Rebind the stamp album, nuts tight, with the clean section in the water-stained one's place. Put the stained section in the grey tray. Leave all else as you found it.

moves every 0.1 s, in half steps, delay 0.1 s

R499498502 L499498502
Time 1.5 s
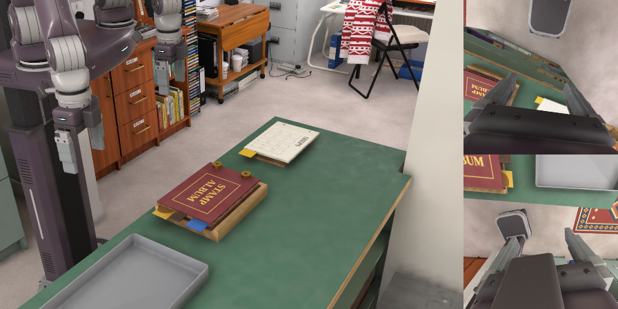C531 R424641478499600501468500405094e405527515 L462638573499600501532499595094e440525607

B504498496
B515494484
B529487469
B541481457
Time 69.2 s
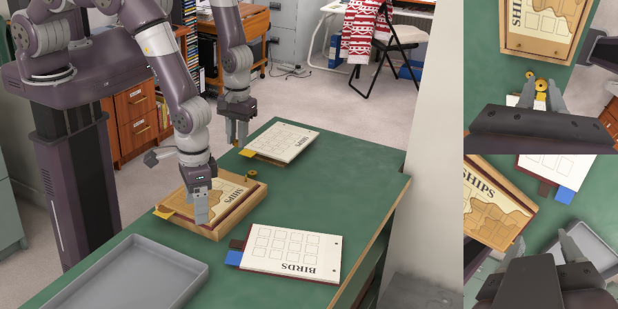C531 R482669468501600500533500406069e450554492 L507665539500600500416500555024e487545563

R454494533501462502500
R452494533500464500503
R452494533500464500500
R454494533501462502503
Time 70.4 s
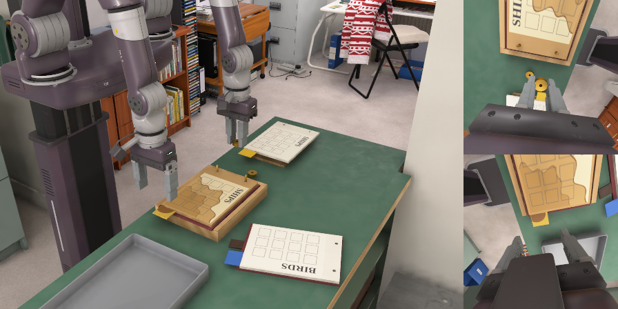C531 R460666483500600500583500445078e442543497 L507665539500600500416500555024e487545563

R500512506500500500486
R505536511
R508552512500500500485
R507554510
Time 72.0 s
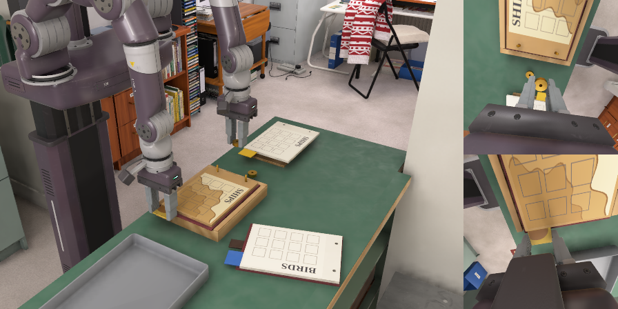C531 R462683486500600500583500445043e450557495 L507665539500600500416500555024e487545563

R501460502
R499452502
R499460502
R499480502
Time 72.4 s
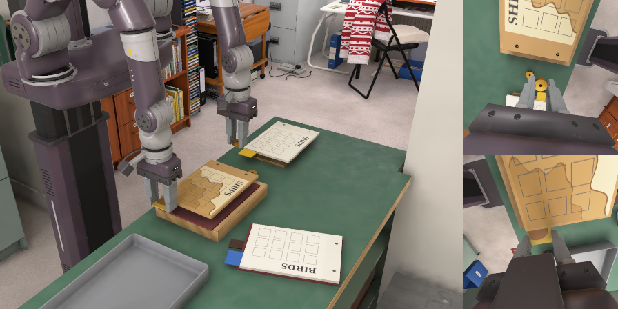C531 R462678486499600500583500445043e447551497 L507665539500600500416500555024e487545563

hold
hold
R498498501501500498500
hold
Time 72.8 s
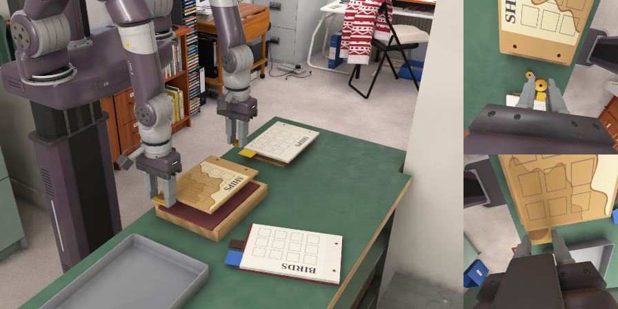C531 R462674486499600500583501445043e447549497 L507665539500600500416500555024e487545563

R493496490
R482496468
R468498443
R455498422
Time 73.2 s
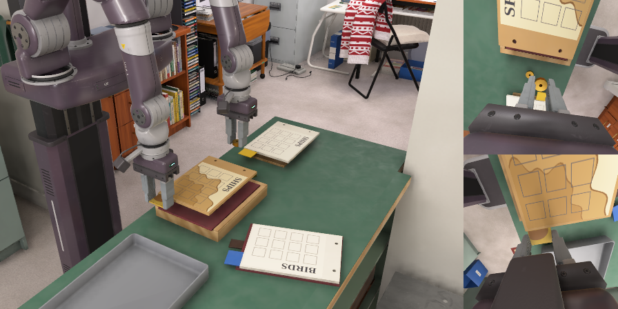C531 R460674483500600500583500445043e445549494 L507665539500600500416500555024e487545563

R449498409
R448496405
R448496405
R449496407
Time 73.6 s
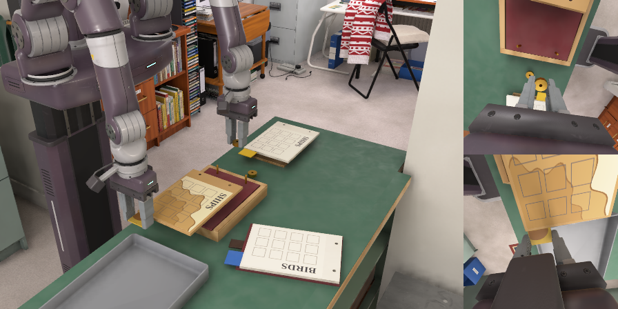C531 R450674464500600501583500445043e435550482 L507665539500600500416500555024e487545563

R449498407
R450496404
R451496406
R449496407
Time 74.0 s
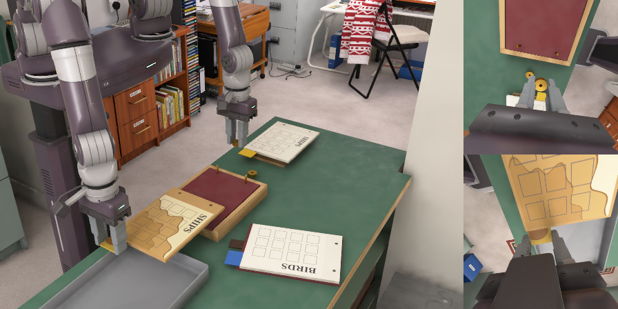C531 R439674444500600501583500445043e425554472 L507665539500600500416500555024e487545563

R449496407
R449496407498500499500
R457496419
R466496435
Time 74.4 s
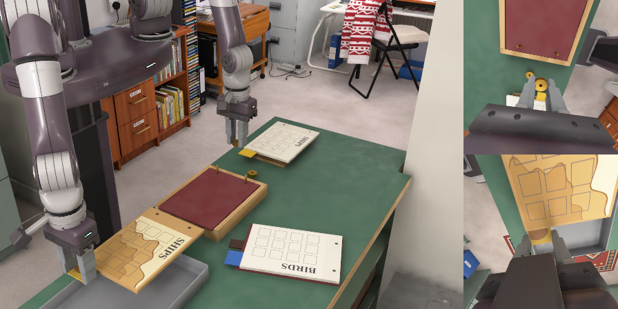C531 R428674423500600501583500445043e416560463 L507665539500600500416500555024e487545563

R477496459
hold
R498494499
hold
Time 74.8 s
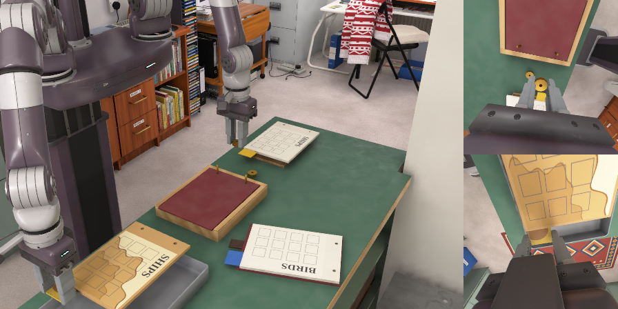C531 R423674414500600500583500445043e412565460 L507665539500600500416500555024e487545564

hold
hold
R505514494502498499500
R511530486
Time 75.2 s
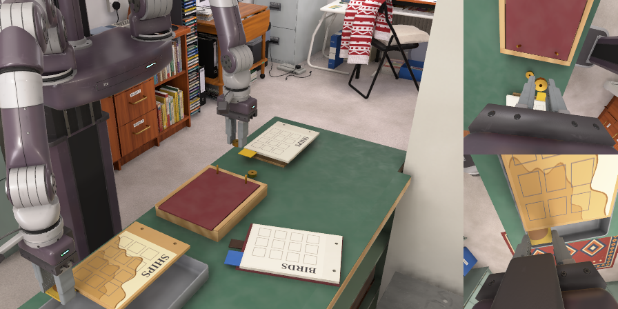C531 R423674413500600500583500445043e412565460 L507665539500600500416500555024e487545563

R512544484499498498500
R511550486
R505550494499498498500
R500542500
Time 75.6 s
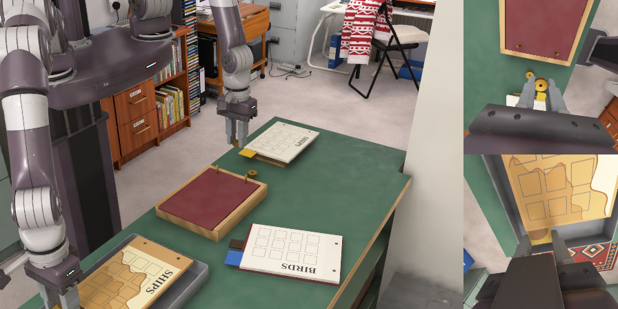C531 R424682410500600501584500446043e413575457 L507665539500600500416500555024e487545563

R501530502
R501518504
R501506504
R499500504
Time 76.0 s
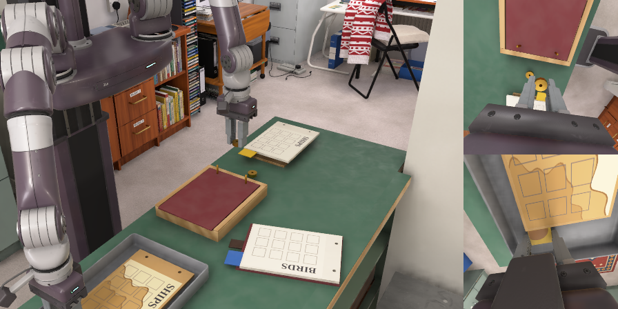C531 R425691409500600500584500446043e414583456 L507665539500600500416500555024e487545564

hold
hold
R499500504500500500511
hold
hold
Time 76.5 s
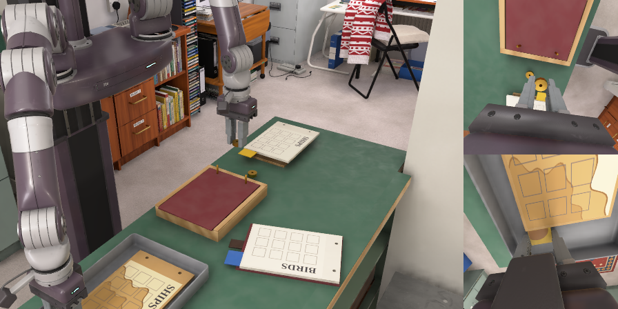C531 R425691409500600500584500446051e414583456 L507665539500600500416500555024e487545563

hold
R501482502
R501456502
R502426506 L507498515
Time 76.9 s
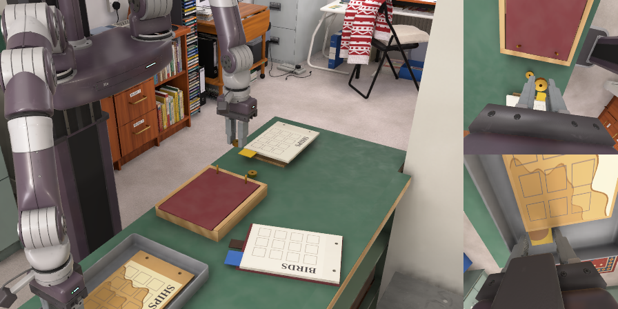C531 R425691410500600501584500446054e414582456 L507665539500600500416500555024e487545563

R504404513 L519498536
R517412537 L532496559
R538446570 L544496577
R551476591 L549498587
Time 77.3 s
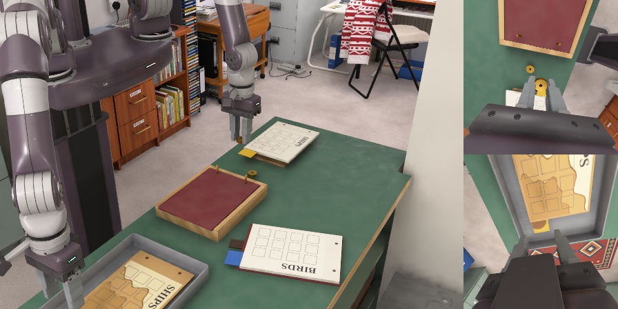C531 R427674413500600500584500446054e414566460 L511664545499600500416500555024e490545568

R553490599 L551498593
R553494601502502499500 L553496593
R553496601 L552496591
R553496601500502500500 L551496591
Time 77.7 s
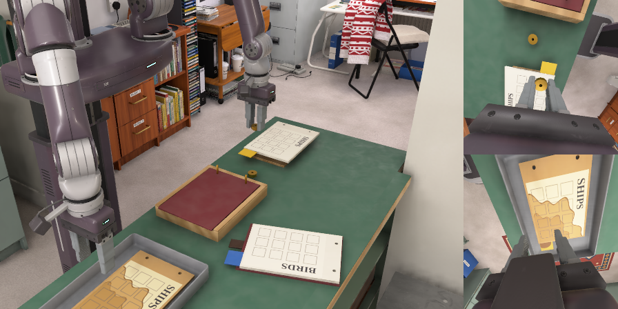C531 R438671432500600500584500446054e423555469 L522664564499600499416500555024e498543580

R553496601 L551496593
R553498601502502499500 L553496593
R553498601 L552496591
R555496598 L551498591503500497500
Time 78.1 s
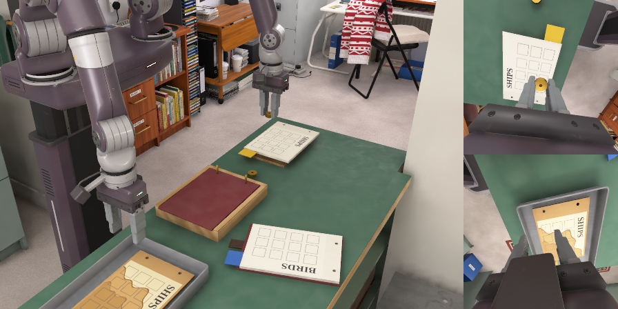C531 R448670451500600499584500445054e432550479 L531664580499600499416500555024e504544593

R553496601 L550498589
R553498601502502499500 L545496580
R553498601 L534496563
R555496598 L523496541
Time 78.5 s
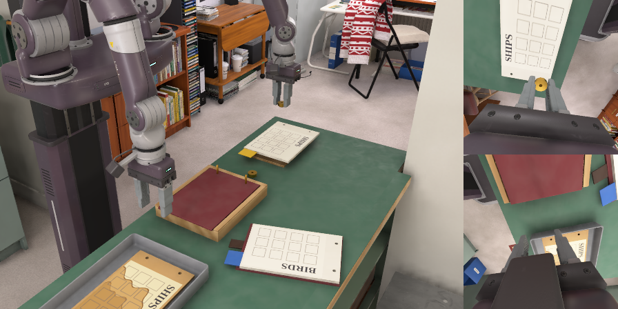C531 R462670474499600499583500444054e442547492 L544664601500600499416500555024e509546605

R553496599 L510496518
R553498599
R553498599504502499500
R553498599
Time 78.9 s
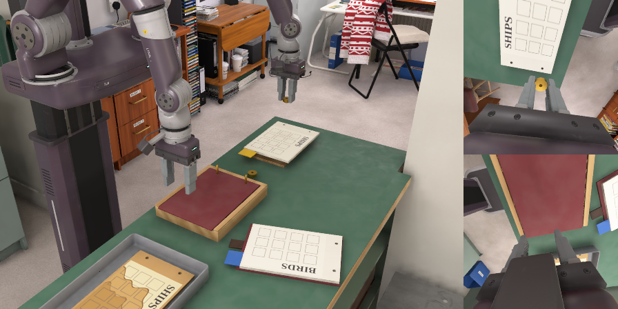C531 R474669495499600499583500444054e451547507 L547663606500600500416500555024e510547608

R553496599
R553496601
R553496601501502498500
R553496599
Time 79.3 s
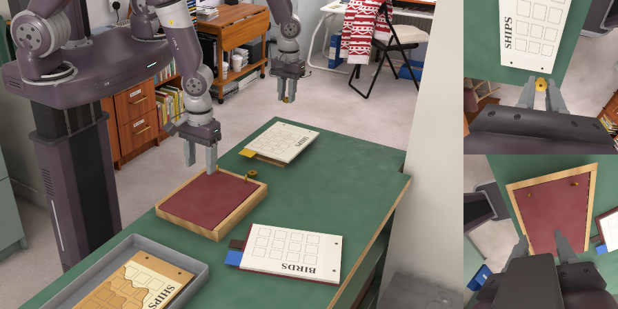C531 R484669513499600499582500443054e457548521 L547663606500600500416500555024e510547608

R553496599
R555498600504500499504
R553500601504502499500
R553500599502502499512
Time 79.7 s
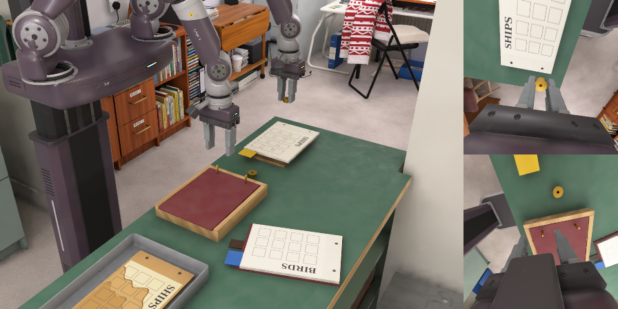C531 R497668537500600499582500442058e461551535 L547663606500600500416500555024e510547608

R550502598
R546504589502500499510
R537504573
R525502547
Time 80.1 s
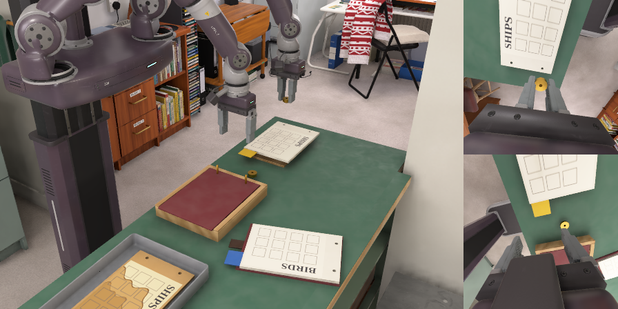C531 R509669557499600499581500441080e464559547 L547663606500600500416500555024e510547608

R510500520
hold
hold
hold
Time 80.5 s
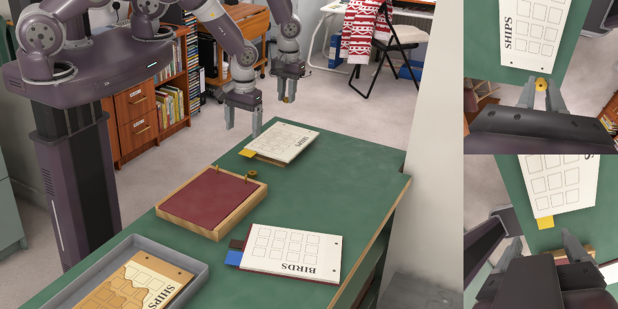C531 R512670563499600499581500442080e465562551 L547663606500600500416500555024e510547608

hold
hold
R498500499 L498498499
L497498497
R495498497
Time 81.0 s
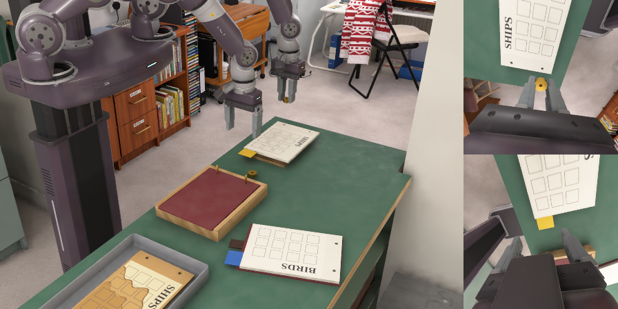C531 R512670563500600500581500442080e465562551 L547664606500600500416500555024e510547608

hold
hold
R505524496500498500484
R512548492500496500475
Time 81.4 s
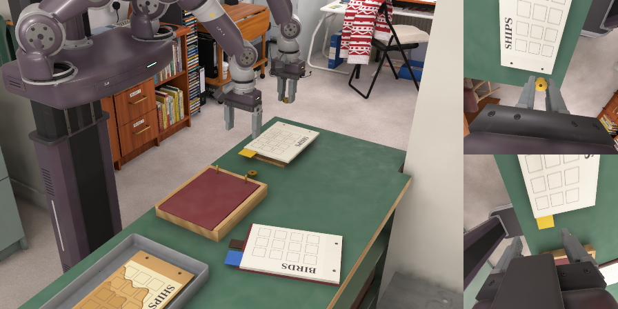C531 R512670562500600500581500442076e465562550 L547663606500600500416500555024e510547608

R512558490499496498500
R508554491501496498500
R503548495
R499538498
